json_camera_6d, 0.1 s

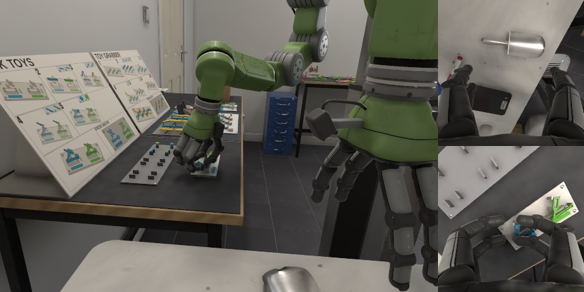R -57 50 715, -20 87 45, 63 -24 74, 17, tips 18 -16 130, 18 16 131, -18 14 125, -18 -17 130. L 168 91 333, -4 94 34, -19 -34 92, 126, tips 18 74 147, 18 -74 147, -18 -74 147, -18 74 147. Base. Camera 1108, 4 -94 -34
{"right": {"position": [-0.057, 0.050, 0.715], "rotation": [-0.754, -0.426, 0.500, 0.627, -0.241, 0.741], "gripper": 0.017, "thumb": [0.018, -0.016, 0.130], "index": [0.018, 0.016, 0.131], "middle": [-0.018, 0.014, 0.125], "ring": [-0.018, -0.017, 0.130]}, "left": {"position": [0.168, 0.091, 0.333], "rotation": [-0.982, 0.029, -0.189, -0.188, -0.337, 0.923], "gripper": 0.126, "thumb": [0.018, 0.074, 0.147], "index": [0.018, -0.074, 0.147], "middle": [-0.018, -0.074, 0.147], "ring": [-0.018, 0.074, 0.147]}, "base": [0.000, 0.000, 0.000]}

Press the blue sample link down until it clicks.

{"right": {"position": [-0.057, 0.057, 0.718], "rotation": [-0.751, -0.434, 0.497, 0.630, -0.244, 0.738], "gripper": 0.017, "thumb": [0.018, -0.016, 0.131], "index": [0.018, 0.016, 0.130], "middle": [-0.018, 0.019, 0.134], "ring": [-0.018, -0.017, 0.130]}, "left": {"position": [0.167, 0.091, 0.332], "rotation": [-0.982, 0.030, -0.189, -0.188, -0.337, 0.923], "gripper": 0.126, "thumb": [0.018, 0.074, 0.147], "index": [0.018, -0.074, 0.147], "middle": [-0.018, -0.074, 0.147], "ring": [-0.018, 0.074, 0.147]}, "base": [0.000, 0.000, 0.000]}
